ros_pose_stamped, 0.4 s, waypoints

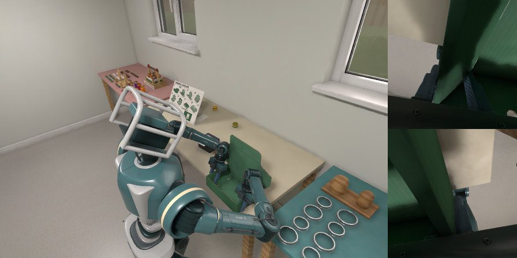R 409 -122 821, -33 -1 -94, 1 -100 0, 9. L 409 113 852, -39 1 -92, -1 -100 -1, 40. Base. Camera -149 -639 1829, 43 71 -55, 82 -56 -8
right_pose: {position: {x: 0.4094, y: -0.1221, z: 0.8211}, orientation: {x: 0.986, y: 0.005, z: -0.168, w: 0.003}}
right_gripper: {position: 0.0094}
left_pose: {position: {x: 0.4093, y: 0.1127, z: 0.8523}, orientation: {x: -0.980, y: 0.006, z: 0.198, w: 0.005}}
left_gripper: {position: 0.0399}
base: {forward: 0.0000, left: 0.0000, turn_left: 0.000}

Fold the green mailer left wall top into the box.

right_pose: {position: {x: 0.4051, y: -0.1225, z: 0.8169}, orientation: {x: 0.979, y: 0.004, z: -0.202, w: 0.003}}
right_gripper: {position: 0.0010}
left_pose: {position: {x: 0.4083, y: 0.1219, z: 0.8240}, orientation: {x: -0.980, y: 0.011, z: 0.201, w: 0.009}}
left_gripper: {position: 0.0148}
base: {forward: 0.0000, left: -0.0001, turn_left: 0.000}
